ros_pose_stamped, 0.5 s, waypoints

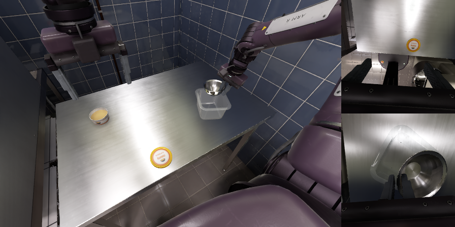R 480 -528 166, 18 4 -98, 96 21 18, 14. L 443 -40 400, 0 0 -100, 0 -100 0, 110. Camera 125 -43 601, 59 -33 -73, -49 -87 0
right_pose: {position: {x: 0.4801, y: -0.5279, z: 0.1656}, orientation: {x: 0.623, y: 0.777, z: 0.070, w: 0.056}}
right_gripper: {position: 0.0137}
left_pose: {position: {x: 0.4428, y: -0.0404, z: 0.4003}, orientation: {x: -1.000, y: 0.000, z: 0.000, w: 0.001}}
left_gripper: {position: 0.1100}

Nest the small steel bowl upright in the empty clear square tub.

right_pose: {position: {x: 0.4808, y: -0.5268, z: 0.1023}, orientation: {x: 0.623, y: 0.777, z: 0.071, w: 0.057}}
right_gripper: {position: 0.0003}
left_pose: {position: {x: 0.4424, y: -0.0394, z: 0.4002}, orientation: {x: -1.000, y: 0.000, z: 0.000, w: 0.001}}
